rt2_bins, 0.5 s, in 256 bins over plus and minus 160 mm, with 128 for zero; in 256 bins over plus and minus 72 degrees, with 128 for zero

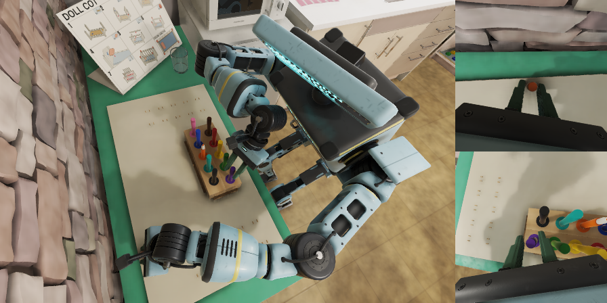R 472 68 130, 45 16 -88, 34 -94 0, 28. L 786 183 34, 47 -13 -87, -26 -97 1, 24. Base. Camera 640 279 719, -27 -41 -87, -91 39 10

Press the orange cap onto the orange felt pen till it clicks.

0 127 128 134 128 128 128 178 128 127 134 128 128 128 254 128 128 128
